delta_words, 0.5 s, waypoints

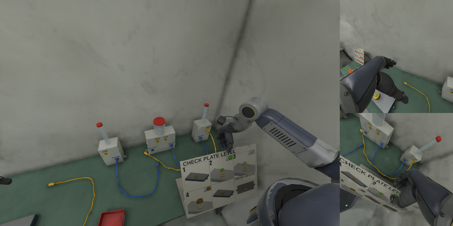R 256 468 349, 7 92 -39, -22 40 89, 28, tips 15 25 124, 21 69 125, 4 69 125, -12 69 121, -27 71 109. L -523 352 177, -2 87 49, 90 23 -37, 96, tips 15 12 123, 21 -106 124, 4 -106 125, -13 -107 122, -28 -104 102. Base. Camera 774, 0 61 80, 100 0 0

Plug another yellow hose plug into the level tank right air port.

R left 18 down 54 away 103 tipaway 11 cw 30 tipleft 11 open 1t500500500i500500500m500500500r500500500l500500500 L right 0t500500500i500500500m500500500 B500500500
